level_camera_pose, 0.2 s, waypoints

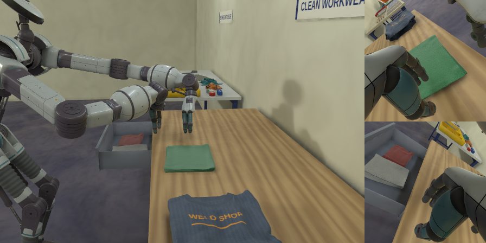R -143 516 1604, -1 100 3, 1 -3 100, 52, tips 21 22 153, 30 94 154, 6 94 154. L 23 517 1603, 0 100 -3, 0 3 100, 51, tips 21 -22 154, 30 -94 155, 6 -94 155. Base. Camera 1417, 0 29 96, 100 0 0
R464629651499600503501497600052t500500500i500500500m500500500 L506629651500600497500503600051t500500500i500500500m500500500 B500500500

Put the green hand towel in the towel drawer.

L506629651500600496500504600052t500499500 B512467499
